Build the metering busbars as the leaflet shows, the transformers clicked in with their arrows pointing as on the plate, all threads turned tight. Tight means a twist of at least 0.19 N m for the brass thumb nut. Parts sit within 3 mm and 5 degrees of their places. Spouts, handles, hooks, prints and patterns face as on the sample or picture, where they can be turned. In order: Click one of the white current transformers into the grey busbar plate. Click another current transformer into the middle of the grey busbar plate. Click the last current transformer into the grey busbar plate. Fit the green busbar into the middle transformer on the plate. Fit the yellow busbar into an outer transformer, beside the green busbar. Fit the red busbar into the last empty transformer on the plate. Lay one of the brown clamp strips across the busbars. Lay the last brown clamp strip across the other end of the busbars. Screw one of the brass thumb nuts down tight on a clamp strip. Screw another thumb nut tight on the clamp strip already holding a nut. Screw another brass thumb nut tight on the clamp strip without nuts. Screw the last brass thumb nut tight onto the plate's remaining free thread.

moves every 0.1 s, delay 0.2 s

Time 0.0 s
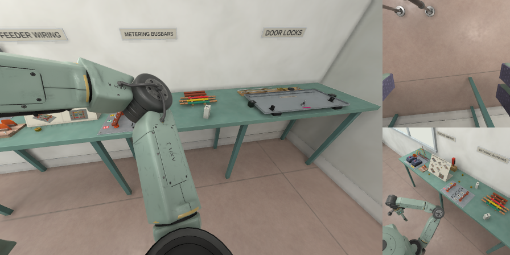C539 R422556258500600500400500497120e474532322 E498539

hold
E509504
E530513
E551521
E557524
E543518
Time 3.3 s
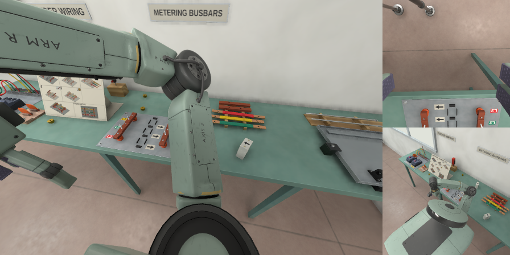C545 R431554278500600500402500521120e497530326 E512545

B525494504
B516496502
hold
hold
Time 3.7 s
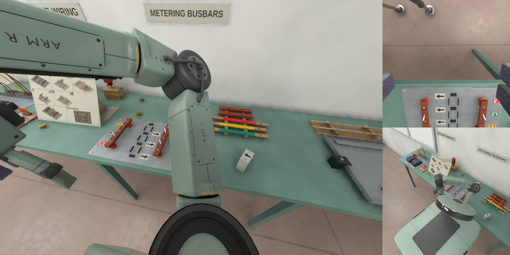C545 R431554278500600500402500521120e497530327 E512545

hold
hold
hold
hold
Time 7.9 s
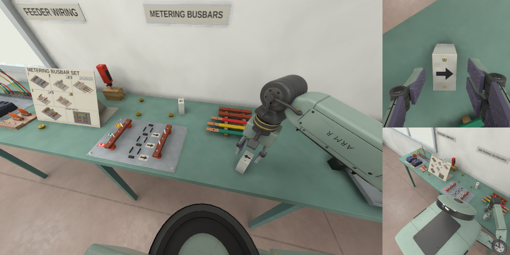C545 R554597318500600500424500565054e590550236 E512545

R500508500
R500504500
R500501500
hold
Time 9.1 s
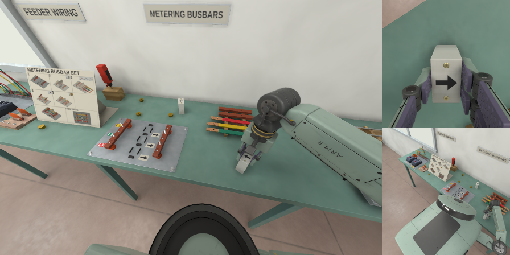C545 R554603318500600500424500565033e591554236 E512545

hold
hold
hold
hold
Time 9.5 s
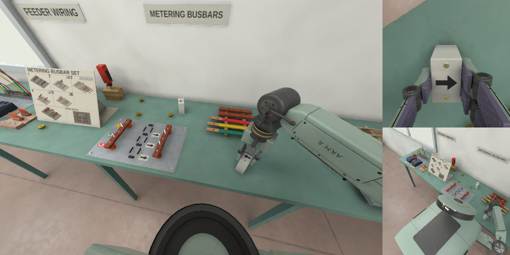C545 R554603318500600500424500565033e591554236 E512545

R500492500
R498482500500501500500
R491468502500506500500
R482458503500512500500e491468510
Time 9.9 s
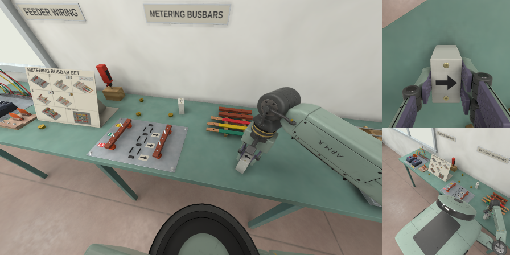C545 R554602318500600500424500565033e591553236 E512545

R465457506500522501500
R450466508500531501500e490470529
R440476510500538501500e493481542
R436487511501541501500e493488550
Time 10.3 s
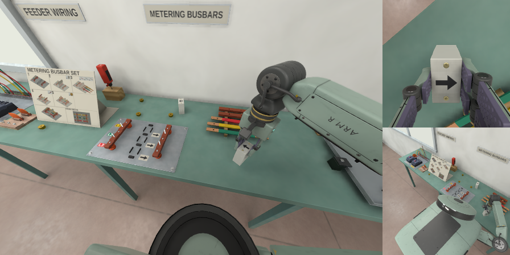C545 R543585320499600500443499582033e586538244 E512545

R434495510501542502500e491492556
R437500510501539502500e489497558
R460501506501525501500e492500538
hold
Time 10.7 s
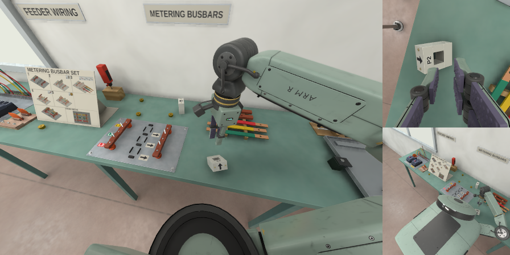C545 R520579324499600502491498600020e584534261 E512545

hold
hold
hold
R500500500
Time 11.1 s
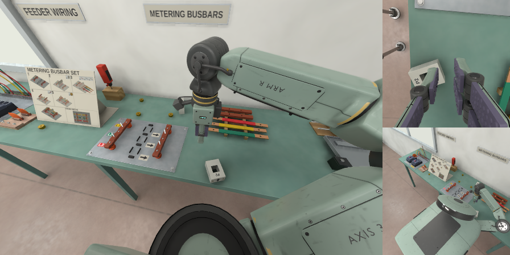C545 R509579325499600503513497599020e581533270 E512545

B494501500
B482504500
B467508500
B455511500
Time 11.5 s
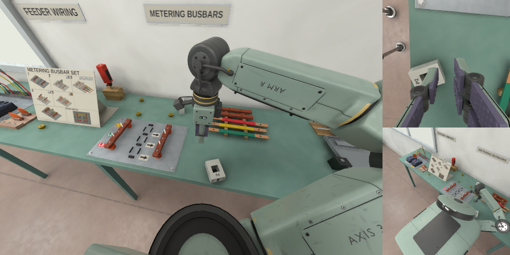C545 R509579325499600502513498599020e581533270 E512545

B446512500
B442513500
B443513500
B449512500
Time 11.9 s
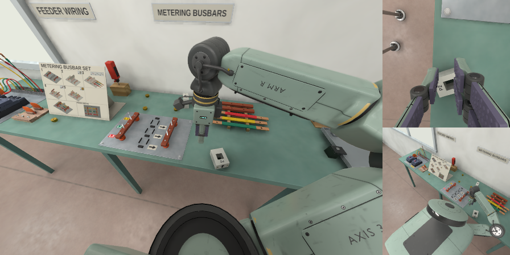C545 R510579325499600502513498599020e582533270 E512545

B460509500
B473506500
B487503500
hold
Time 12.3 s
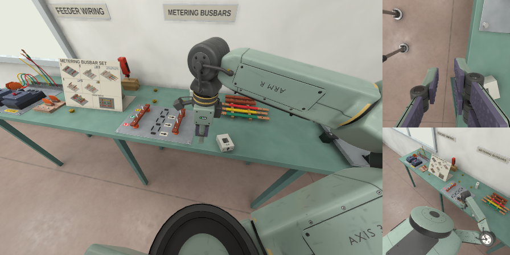C545 R510579325499600503513497599020e581533269 E512545

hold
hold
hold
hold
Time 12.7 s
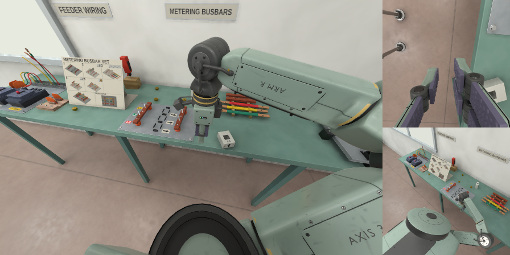C545 R510579325499600503513498599020e581533270 E512545

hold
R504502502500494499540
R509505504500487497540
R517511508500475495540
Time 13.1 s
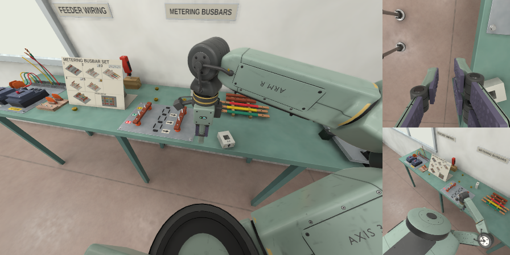C545 R510579325499600503512497599020e582534271 E512545

R523516512500464492540
R528519515502457491540e509525504
R531520516504452490535e510518489
R533521516506449490500e513520478
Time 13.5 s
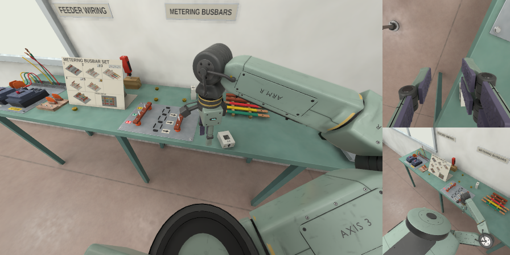C545 R518585329507600504470498595048e585544274 E512545

R533521517507449491500e514520469
R532520518509450493500e516532464
R532520517510450495500
R528518515509455497500
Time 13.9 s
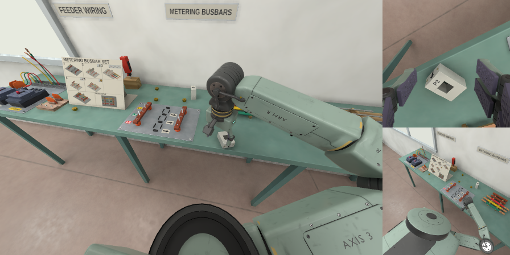C545 R530593336511598517418499558079e589550266 E512545

R523515513508463498500
R516511509507473499500
R510507505505484499500
R505503502502492499500
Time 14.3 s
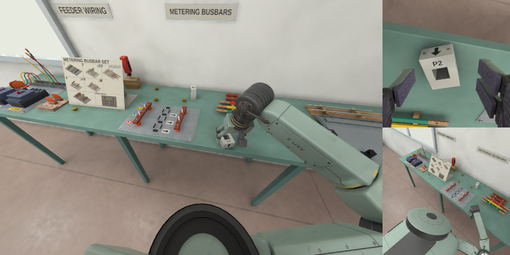C545 R543601343497594535400500490078e595574250 E512545

hold
hold
hold
Re500493497
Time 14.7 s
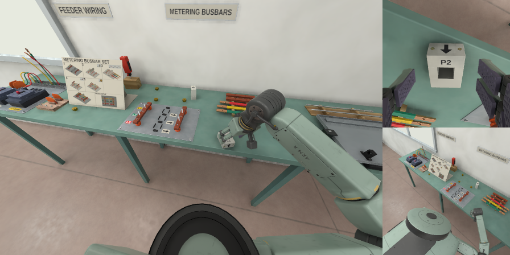C545 R545602343494593537402501480078e595576249 E512545

Re500483493
Re499476491
Re498478493
hold
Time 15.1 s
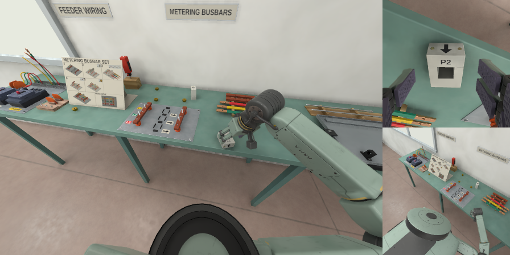C545 R545602343494593537402502480078e594570247 E512545

hold
hold
R499505503500500501500
R499511505
R499515507
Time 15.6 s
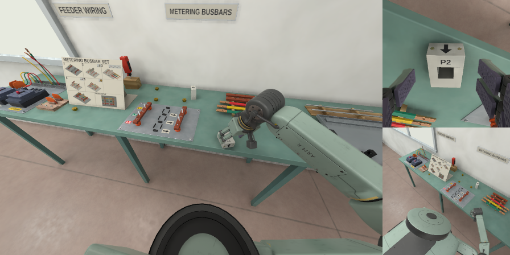C545 R545602343494593537402501480078e594567246 E512545

R499516507
R499517507
R499515506
R499511505
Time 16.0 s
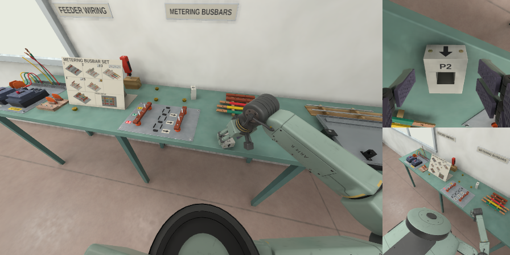C545 R544608346493593537402501480078e594570248 E512545

R499508503
hold
hold
R500500500
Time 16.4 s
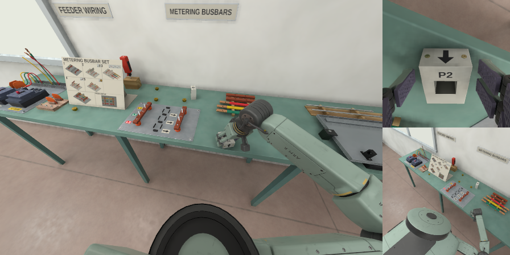C545 R544613348493593537402501480078e595572249 E512545

R500500500500501500467
hold
hold
hold
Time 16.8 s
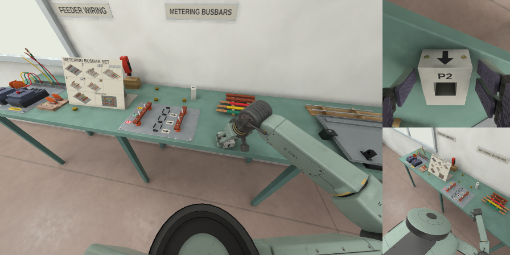C545 R544613348493593537402501481074e595572250 E512545

hold
hold
hold
hold
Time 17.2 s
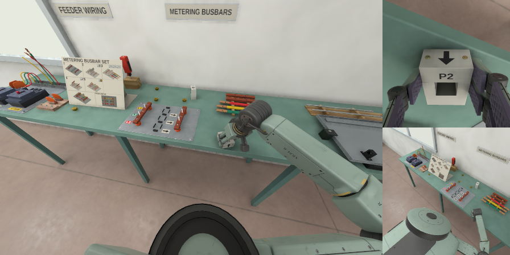C545 R544613348493593537402501481056e595572250 E512545

hold
hold
hold
hold
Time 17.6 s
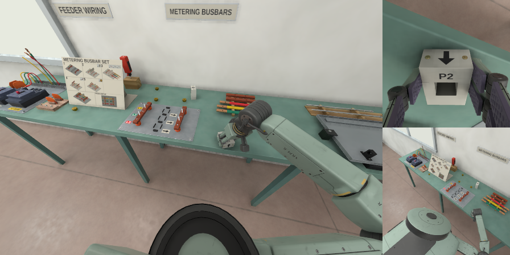C545 R544613348493593537402501481056e595572250 E512545

R500497500500506501500
R501494500500513501500
R501488500500525500500
R501482500500537500500
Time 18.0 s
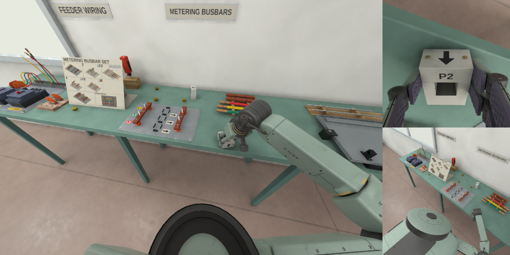C545 R544612348496593537401500490056e594571250 E512545

R501478500500545500500
R501478500499550500500
R502478501499551500500
R502478501499551501500
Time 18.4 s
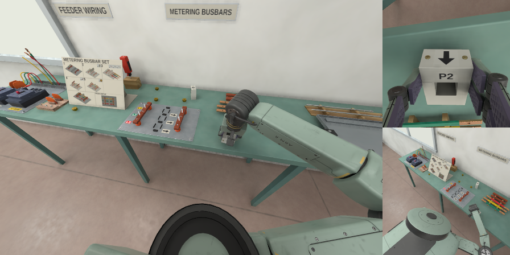C545 R544605348516593534410500543056e593559256 E512545

R501478500500552502500
R501478501500552502500
R500479501500552502500
R500480502500552502500
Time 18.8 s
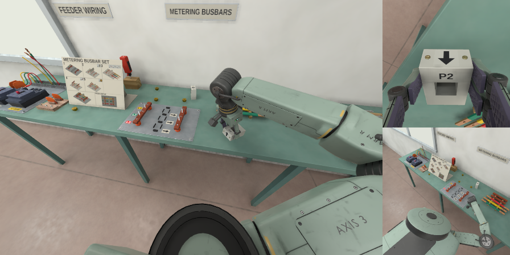C545 R545595349533594509474500597056e584540274 E512545

R500480503501552503500
R500481503502551504500
R500482504503551504500
R500483506504551504500
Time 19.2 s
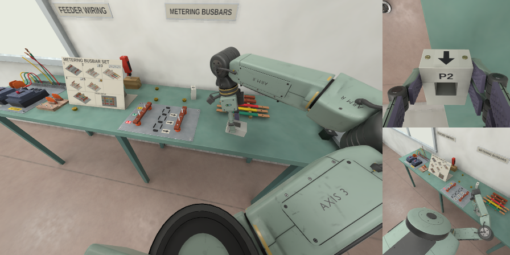C545 R545586349526595485549500587056e577532282 E512545

R500485507506551504500e501502500
R500486508507550503500e504504496
R501488510509550502500e506504493
R501489513511550500500e507505491
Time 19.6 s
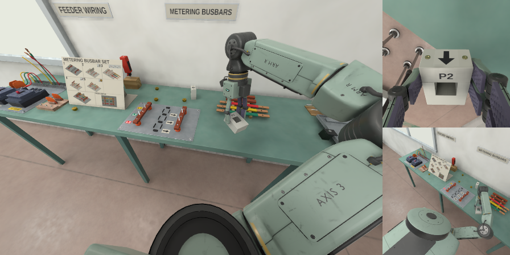C545 R545579352506598480596500529056e576531282 E512545

R502492516514550498500e509508490
R503497518515548495500e509511493
R503505518514543493500e506509497
R503515517513538492500e504510502
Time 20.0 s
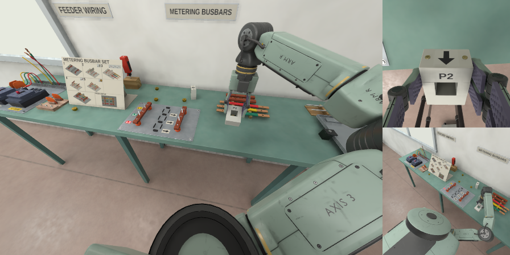C545 R546576359500600499590499457056e579535278 E512545

R502527513509528493500e504510503
R501535508506518495500
R501531504503509497500
R500519501
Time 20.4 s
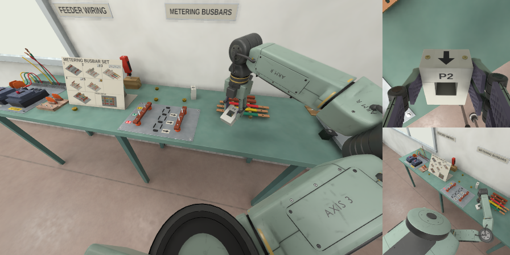C545 R547585365512599510566500425056e581538279 E512545

R500509499
hold
hold
hold
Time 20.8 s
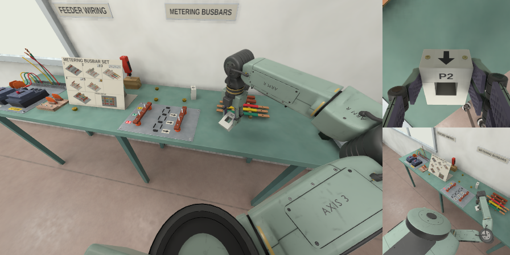C545 R547593365514598511562500421056e582540279 E512545

hold
R500501500503500496500e502506501
R500503501507500491500e504510500
R501508501513500483500e503503496
R502511501519500476500e502503498
